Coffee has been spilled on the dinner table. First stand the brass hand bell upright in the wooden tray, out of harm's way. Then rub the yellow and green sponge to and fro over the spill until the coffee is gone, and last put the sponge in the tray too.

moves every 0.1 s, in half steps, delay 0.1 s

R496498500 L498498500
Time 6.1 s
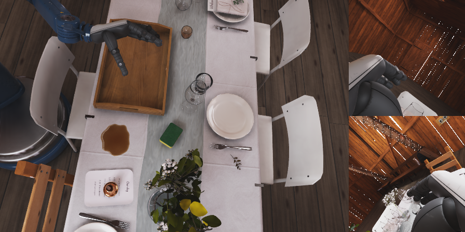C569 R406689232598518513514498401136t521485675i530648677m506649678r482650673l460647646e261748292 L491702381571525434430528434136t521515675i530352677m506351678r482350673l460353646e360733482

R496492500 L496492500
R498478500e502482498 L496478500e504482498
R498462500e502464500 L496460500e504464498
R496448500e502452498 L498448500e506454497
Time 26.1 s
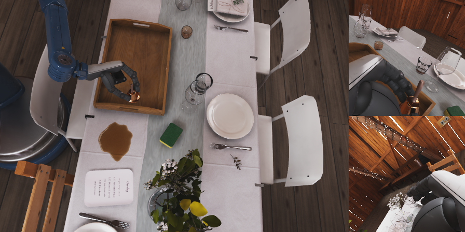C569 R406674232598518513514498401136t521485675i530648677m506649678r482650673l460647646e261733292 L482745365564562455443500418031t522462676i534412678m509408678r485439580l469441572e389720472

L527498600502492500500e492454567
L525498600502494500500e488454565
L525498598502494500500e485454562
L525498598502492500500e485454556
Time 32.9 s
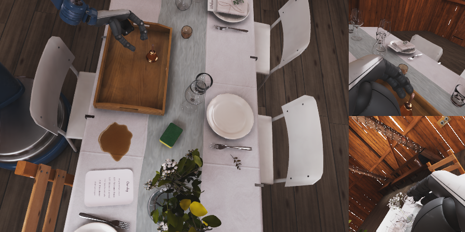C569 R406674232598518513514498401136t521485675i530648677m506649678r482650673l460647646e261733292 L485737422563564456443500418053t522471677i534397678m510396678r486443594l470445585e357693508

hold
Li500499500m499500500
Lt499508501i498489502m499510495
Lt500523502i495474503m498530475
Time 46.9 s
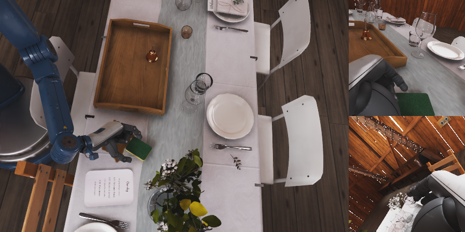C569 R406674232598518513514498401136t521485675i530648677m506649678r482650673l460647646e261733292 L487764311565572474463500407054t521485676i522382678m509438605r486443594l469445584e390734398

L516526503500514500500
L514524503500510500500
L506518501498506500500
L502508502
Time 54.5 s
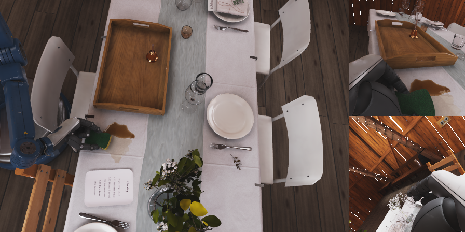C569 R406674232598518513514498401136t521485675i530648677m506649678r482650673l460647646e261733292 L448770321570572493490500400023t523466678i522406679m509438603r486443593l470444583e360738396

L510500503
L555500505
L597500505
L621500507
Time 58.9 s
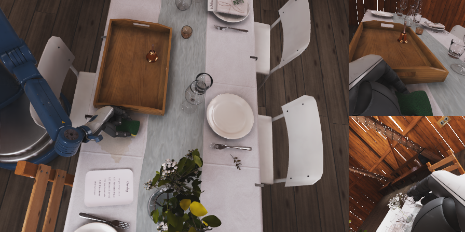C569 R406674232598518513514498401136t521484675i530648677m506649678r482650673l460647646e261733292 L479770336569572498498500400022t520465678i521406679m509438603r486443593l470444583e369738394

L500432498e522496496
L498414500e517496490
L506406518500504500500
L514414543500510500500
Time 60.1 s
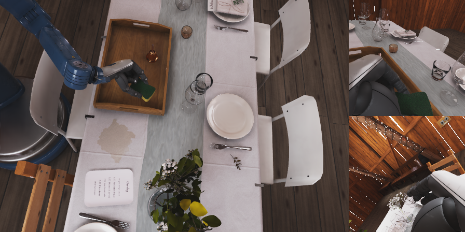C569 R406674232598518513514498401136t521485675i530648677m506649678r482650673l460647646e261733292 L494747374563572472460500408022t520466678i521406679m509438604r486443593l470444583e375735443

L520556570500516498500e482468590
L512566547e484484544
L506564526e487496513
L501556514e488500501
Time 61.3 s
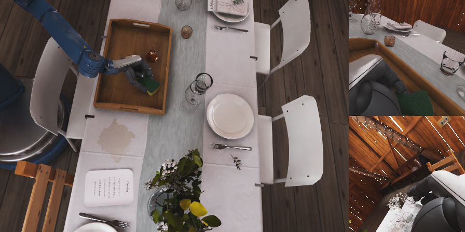C569 R406675232598518513514498401136t521485675i530648677m506649678r482650673l460647646e261733292 L498768388561572466451500413023t522466678i521406679m509438604r486443593l470444583e369729463

Lt500515499i500481499m500500502r500500501
Lt499516499i500479499
Lt499515499i500482499
Lt500507499i500492499
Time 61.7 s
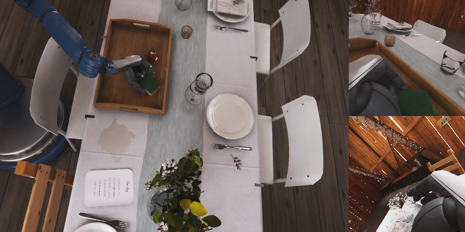C569 R406675232598518513514498401136t521484675i530648677m506649678r482650673l460647646e261733292 L498768389561572466451500413047t521481677i521386679m509438605r486443593l470445584e369729463

Lt500502500i500499500
Li500502500
L498486500
L498468500
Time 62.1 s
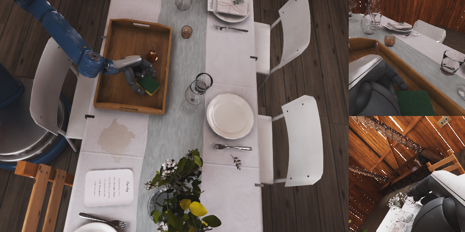C569 R406675232598518513514498401136t521485675i530648677m506649678r482650673l460647646e261733292 L498768389561572466451500413054t521485677i521382678m509438605r486443594l470445584e369729463

L496444502e513496507
L490422505e515494513
L475406512e506490520
L458404522e490488527
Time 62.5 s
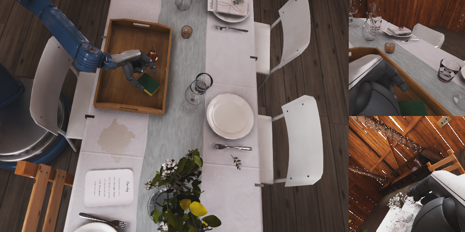C569 R406675232598518513514498401136t521484675i530648677m506649678r482650673l460647646e261733292 L497755389561572466452500413053t521485677i521383678m509438606r486443594l470445584e371728465

L446412529e479484532
L445424531e475486532
L452442526e476488526
L464460519e484490520
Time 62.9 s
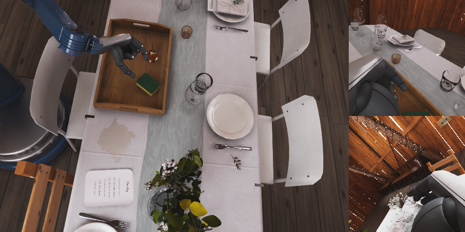C569 R406674233598518513514498401136t521484675i530648677m506649678r482650673l460647646e261733292 L488739394561572466451500413053t521485677i521383678m509438606r486443594l470445584e367725471

L479476510e491494511
L488490505e496498502
L496496502
hold
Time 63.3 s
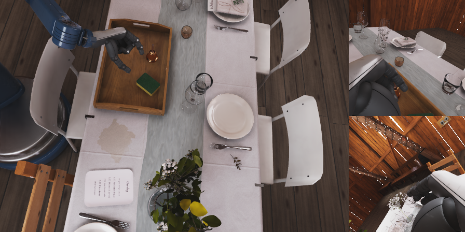C569 R406675232598518513514498401136t521484675i530648677m506649678r482650673l460647646e261733292 L483734397561572466452500413053t521485677i521383678m509438606r486443594l470445584e364723474

hold
hold
hold
hold
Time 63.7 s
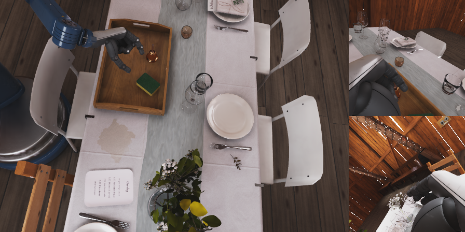C569 R406674233598518513514498401136t521485675i530648677m506649678r482650673l460647646e261733292 L483734397561572466452500412053t521485677i521383678m509438606r486443594l470445584e364723475

hold
hold
hold
hold
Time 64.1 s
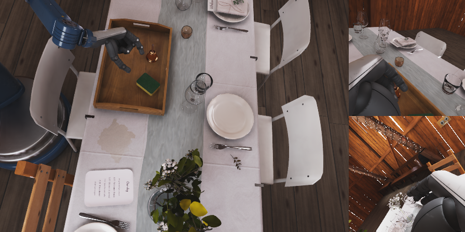C569 R406675233598518513514498401136t521485675i530648677m506649678r482650673l460647646e261733292 L483734397561572466452500412053t521485677i521383678m509438606r486443594l470445584e364723475

hold
hold
hold
hold
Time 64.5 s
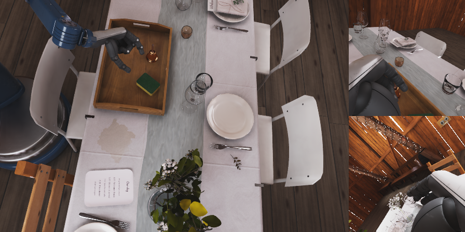C569 R406675233598518513514498401136t521485675i530648677m506649678r482650673l460647646e261733292 L483734397561572466452500412053t521485677i521383678m509438606r486443594l470445584e364723475

hold
hold
hold
hold
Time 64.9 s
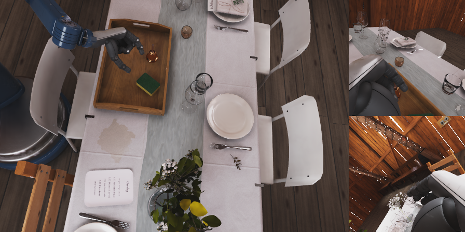C569 R406675233598518513514498401136t521485675i530648677m506649678r482650673l460647646e261733292 L483734397561572466452500412053t521485677i521383678m509438606r486443594l470445584e364723475

done
